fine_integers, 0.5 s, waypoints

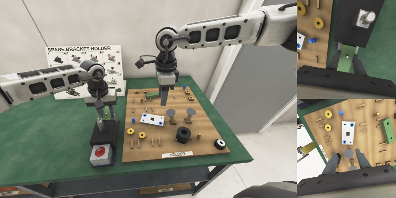R 427 -199 972, -1 0 -100, 95 -30 -1, 52. L 505 25 877, 0 0 -100, 25 97 0, 36. Base. Head -20 40. Camera 120 -29 1257, 72 -26 -65, -34 -94 0
42714,-19878,97202,-25289,-18536,67,5171,50512,2476,87747,3888,31139,38,3559,0,0,0,-3497,7012

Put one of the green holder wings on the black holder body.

42708,-19878,97203,-25289,-18536,64,5171,50506,2444,87860,3888,31116,21,5059,1,4,3,-3494,7011
